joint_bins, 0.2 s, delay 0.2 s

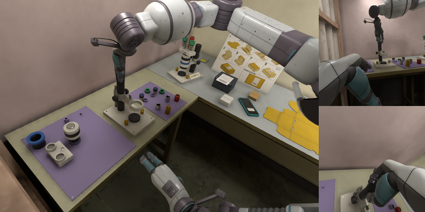R joints 125 41 -98 105 62 -103 118, 770 -199 214, 0 1 -100, 56 -83 -1, 28, tips 20 33 153, 34 81 154, 9 82 154. L joints 1 12 -12 141 28 -42 9, 459 18 30, 32 -60 -74, -89 9 -46, 119, tips 21 14 152, 30 -130 154, 6 -130 154. Torso joints 421. Base. Camera 402 366 636, 22 -72 -65, -91 -39 13

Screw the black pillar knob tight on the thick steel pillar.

128 127 128 128 128 128 128 28 128 128 128 128 128 128 128 128 128 128 128 128 128 129 128 128 255 128 128 128 128 128 128 128 128 128 128 128 128 128
